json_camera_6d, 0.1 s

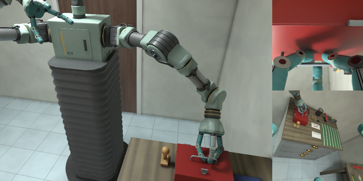R -310 -251 793, 72 66 -22, -53 33 -78, 142, tips 0 -82 147, 71 41 147, -71 41 147. L 272 254 787, -13 98 -16, 92 18 34, 17, tips 0 17 145, 14 -8 146, -14 -8 146. Camera 722, 0 -85 -53
{"right": {"position": [-0.310, -0.251, 0.793], "rotation": [0.438, -0.680, -0.588, -0.534, 0.329, -0.779], "gripper": 0.142, "thumb": [0.000, -0.082, 0.147], "index": [0.071, 0.041, 0.147], "middle": [-0.071, 0.041, 0.147]}, "left": {"position": [0.272, 0.254, 0.787], "rotation": [-0.358, 0.108, 0.927, 0.925, 0.179, 0.336], "gripper": 0.017, "thumb": [0.000, 0.017, 0.145], "index": [0.014, -0.008, 0.146], "middle": [-0.014, -0.008, 0.146]}}

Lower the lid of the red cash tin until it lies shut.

{"right": {"position": [-0.309, -0.251, 0.792], "rotation": [0.438, -0.681, -0.587, -0.534, 0.329, -0.779], "gripper": 0.142, "thumb": [0.000, -0.082, 0.147], "index": [0.071, 0.041, 0.147], "middle": [-0.071, 0.041, 0.147]}, "left": {"position": [0.272, 0.255, 0.787], "rotation": [-0.358, 0.107, 0.927, 0.924, 0.179, 0.337], "gripper": 0.000, "thumb": [0.000, 0.010, 0.143], "index": [0.004, -0.002, 0.141], "middle": [-0.004, -0.003, 0.140]}}
